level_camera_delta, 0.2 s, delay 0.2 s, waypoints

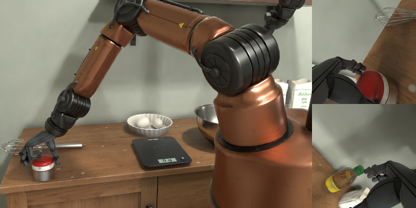R 437 114 1199, 0 100 0, -26 0 96, 81, tips 13 -10 103, 18 89 104, 3 90 105, -11 90 102. L -326 430 791, 0 100 1, 100 0 4, 77, tips 12 6 105, 20 -84 105, 5 -85 105, -9 -34 56. Camera 1280, 1 29 96, 100 -3 0

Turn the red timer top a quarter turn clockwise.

R500500500 L500500500500501500492t500496500i500505500m500505500r500500500
